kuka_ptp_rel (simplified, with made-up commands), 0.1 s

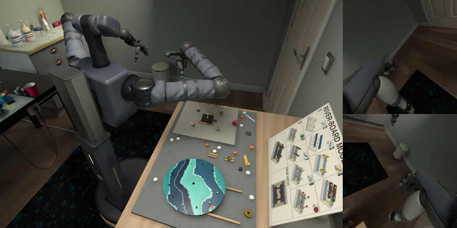R joints 88 54 -74 117 84 -69 18, 495 -152 154, 0 0 -100, 70 72 0, 69, tips 15 4 125, 21 89 126, 4 89 125, -13 89 121, -28 91 108. L joints -39 133 38 114 82 -46 63, 547 217 159, 0 1 -100, -100 7 0, 96, tips 15 12 123, 21 -106 124, 4 -106 125, -13 -107 122, -28 -104 102. Torso joints 637. Base. Camera -436 -754 742, 62 46 -64, 56 -82 -5

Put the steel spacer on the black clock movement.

R: PTP_REL {A1 -0.26, A2 -0.45, A3 -0.22, A4 -0.99, A5 0.00, A6 0.19, A7 -0.59}
R: GRIP(69.2)
L: PTP_REL {A1 -0.88, A2 0.54, A3 0.09, A4 -0.97, A5 0.25, A6 0.44, A7 -0.34}
SET_base({forward 0.1, left 0.0, turn_left -3.09})
